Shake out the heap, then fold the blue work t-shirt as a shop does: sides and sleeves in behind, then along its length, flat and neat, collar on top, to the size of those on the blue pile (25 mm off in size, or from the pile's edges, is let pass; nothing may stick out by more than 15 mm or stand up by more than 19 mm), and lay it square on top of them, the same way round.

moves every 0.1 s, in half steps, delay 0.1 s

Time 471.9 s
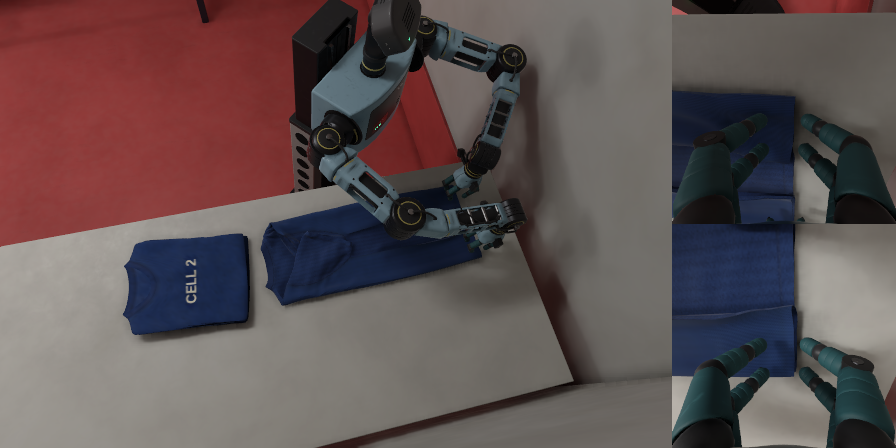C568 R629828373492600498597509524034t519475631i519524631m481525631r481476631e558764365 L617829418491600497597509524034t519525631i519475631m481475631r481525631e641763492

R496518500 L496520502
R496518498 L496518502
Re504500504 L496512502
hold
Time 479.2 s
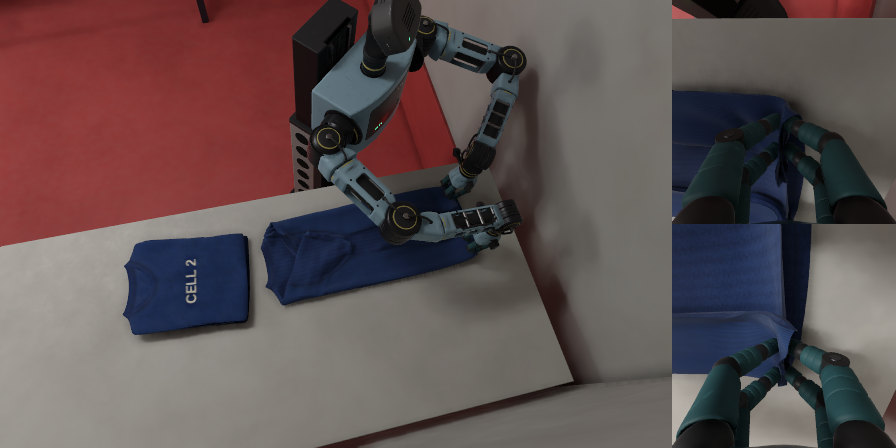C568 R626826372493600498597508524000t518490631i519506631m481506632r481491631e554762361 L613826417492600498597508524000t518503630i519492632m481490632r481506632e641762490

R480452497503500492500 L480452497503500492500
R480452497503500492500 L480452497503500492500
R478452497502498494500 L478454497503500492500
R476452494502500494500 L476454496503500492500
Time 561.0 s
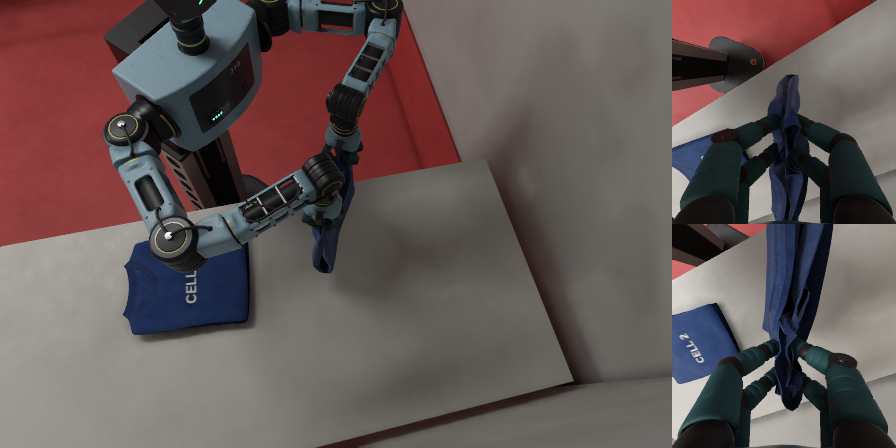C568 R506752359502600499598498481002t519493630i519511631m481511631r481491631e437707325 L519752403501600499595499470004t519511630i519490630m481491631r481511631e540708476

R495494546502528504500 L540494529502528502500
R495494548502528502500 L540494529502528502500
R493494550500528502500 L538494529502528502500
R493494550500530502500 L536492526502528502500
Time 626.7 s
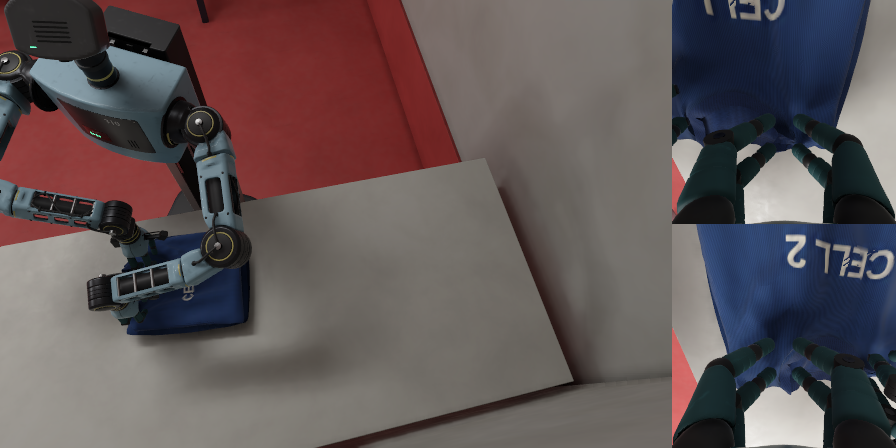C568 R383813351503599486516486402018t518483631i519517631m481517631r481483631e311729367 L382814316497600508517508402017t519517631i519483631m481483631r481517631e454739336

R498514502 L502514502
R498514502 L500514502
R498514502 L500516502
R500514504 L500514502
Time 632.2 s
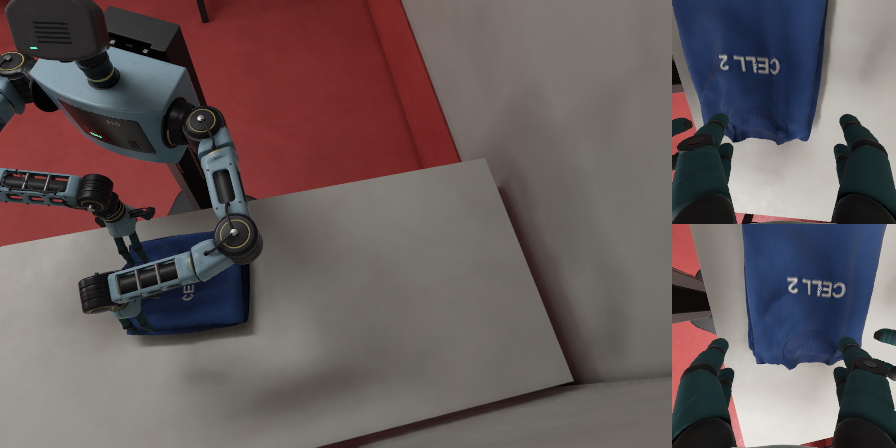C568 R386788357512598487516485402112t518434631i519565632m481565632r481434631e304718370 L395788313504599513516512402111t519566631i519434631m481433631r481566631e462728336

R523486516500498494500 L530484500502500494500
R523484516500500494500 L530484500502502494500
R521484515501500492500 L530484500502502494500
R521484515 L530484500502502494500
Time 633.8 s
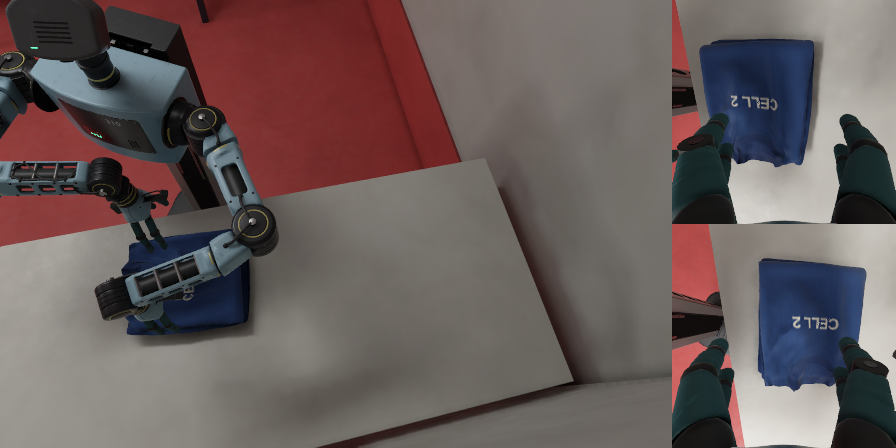C568 R399780363524597489516485402112t518434631i519565632m481565632r481434631e310716368 L412780312514598518516515403111t519566631i519434631m481433631r481566631e471724340

R511490509504498496500 L516488507498502496500
R525480514508498495500 L531478512497502492500
R537472518512498493500 L545468515493502490500
R543468519512498493500 L551466517493500488500
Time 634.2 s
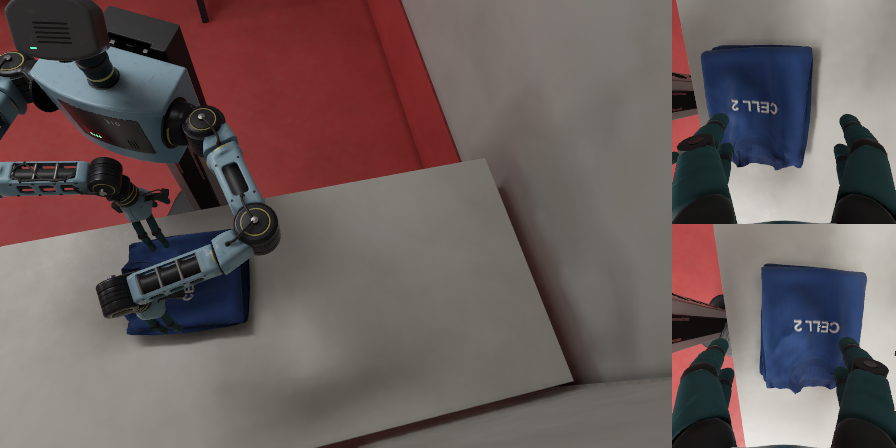C568 R401778364525596491516487402112t518434631i519565632m481565632r481434631e311716368 L415778312516597516516514402111t519566631i519434631m481433631r481566631e472724341

R543468521514498493500 L553464517493500488500
R541468521514498493500 L553464517493500488500
R541468519515500491500 L553464515493502488500
R541468521515498491500 L553464515493502488500
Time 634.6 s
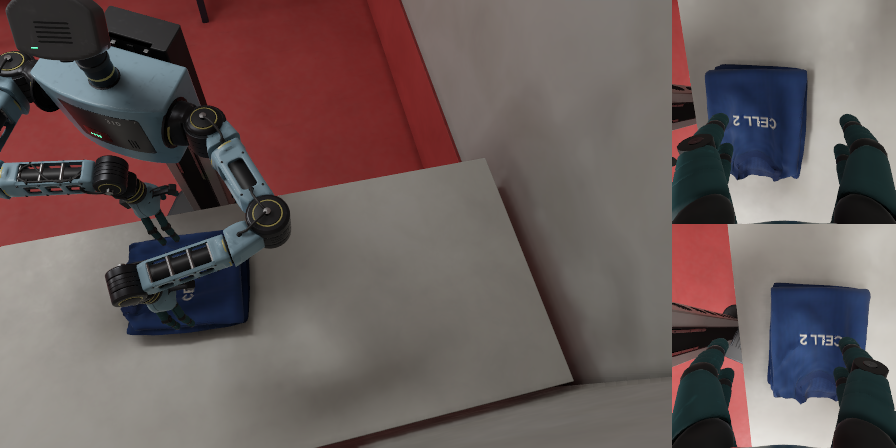C568 R408774367529596499517494402112t518434631i519565632m481565632r481434631e315717367 L423773315522597512517508402111t519566631i519434631m481433631r481566631e477722344

R541468521515498491500 L553464517493502488500
R541468521512498493500 L549466517495500488500
R529478516510500495500 L535476514497500490500
hold
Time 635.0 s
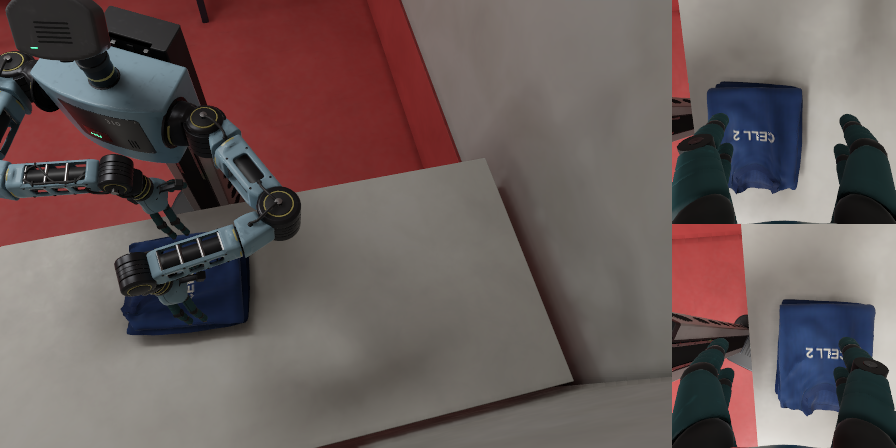C568 R415769370533594507517501402112t518434631i519565632m481565632r481434631e320718366 L432767317528596508516503401111t519566631i519434631m481433631r481566631e483721349

R504494504
L500496502
hold
hold
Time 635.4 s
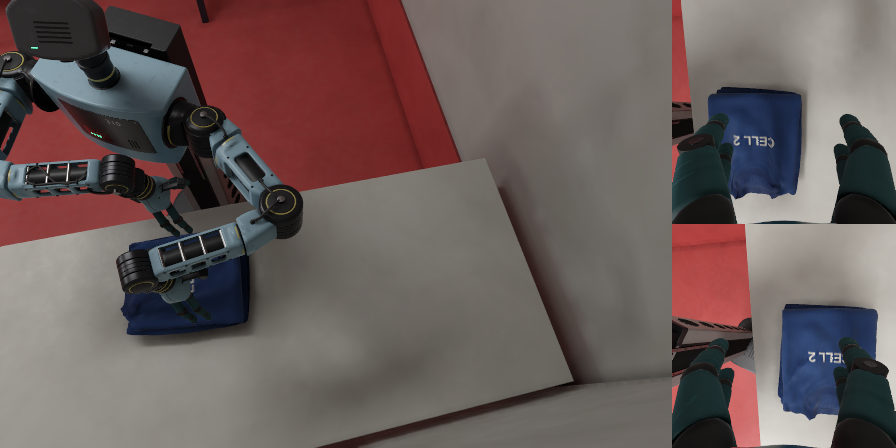C568 R416768371533594509517503401112t518434631i519565632m481565632r481434631e321718366 L434766317530595508516503401111t519566631i519434631m481433631r481566631e484720350

hold
hold
hold
hold
hold
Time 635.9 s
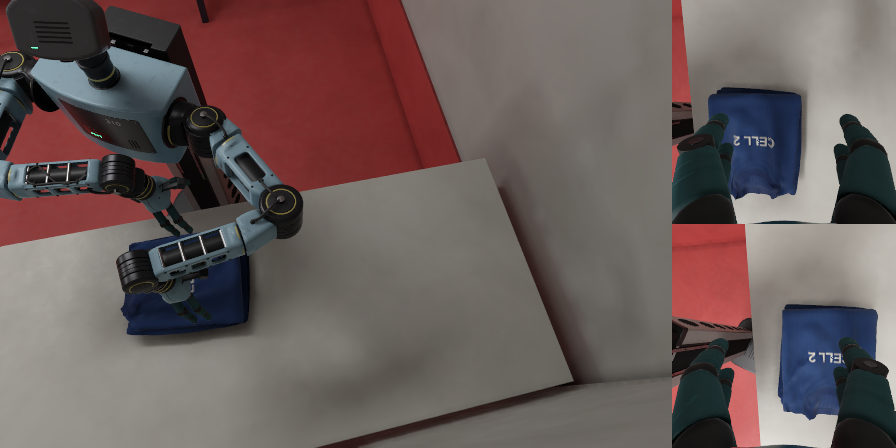C568 R416768371534594509517503401112t518434631i519565632m481565632r481434631e321718366 L434766317530595508516503401111t519566631i519434631m481433631r481566631e484720350

hold
hold
hold
hold
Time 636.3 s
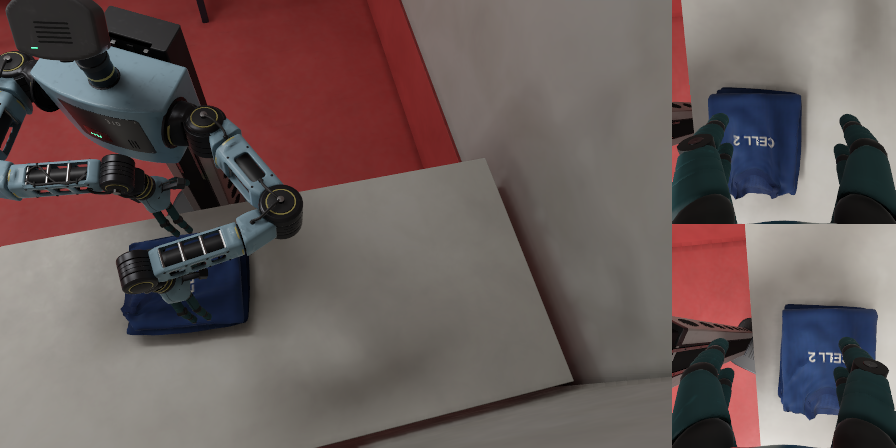C568 R416768371534594509517503401112t518434631i519565632m481565632r481434631e321718366 L434766317530595508516503401111t519566631i519434631m481433631r481566631e484720349

done
